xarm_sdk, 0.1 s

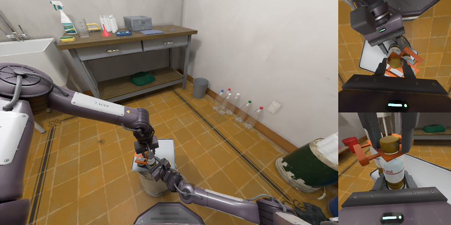R 424 113 462, 64 66 -39, 72 -69 0, 49. L 425 113 553, 0 0 -100, -34 94 0, 42. Base. Camera 136 1 1149, 72 0 -69, 0 -100 0
right.set_servo_cartesian([423.9, 112.7, 461.7, -179.7, -66.8, 45.8])
right.set_gripper_position(378)
left.set_servo_cartesian([425.0, 112.6, 553.2, 179.9, -0.2, -160.0])
left.set_gripper_position(323)
base.move(0.0, 0.0, 0.0)

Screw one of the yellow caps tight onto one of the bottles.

right.set_servo_cartesian([424.0, 112.6, 461.9, -179.9, -67.0, 45.9])
right.set_gripper_position(352)
left.set_servo_cartesian([424.6, 112.6, 553.5, 180.1, 0.2, -149.0])
base.move(0.1, -0.1, 0.0)
